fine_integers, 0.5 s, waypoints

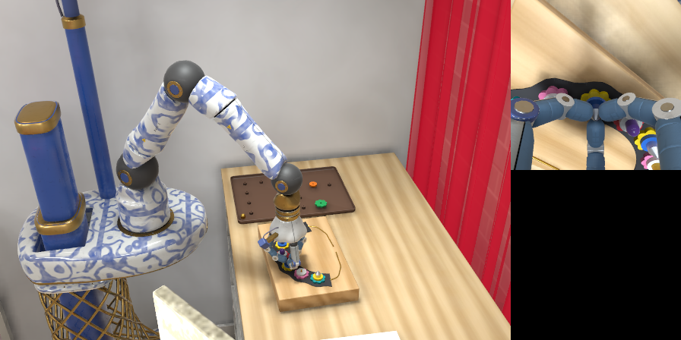R 430 -232 900, 1 0 -100, -18 98 0, 8, tips 0 -12 132, 11 6 132, -11 6 132. Base. Camera 245 -1366 1871, 8 85 -52, 99 -12 -4
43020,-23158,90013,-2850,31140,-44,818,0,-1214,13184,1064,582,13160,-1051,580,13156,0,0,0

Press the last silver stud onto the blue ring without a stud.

42965,-22975,91188,-2855,31183,16,1341,0,-1561,13217,1327,748,13181,-1290,777,13167,13,-15,0
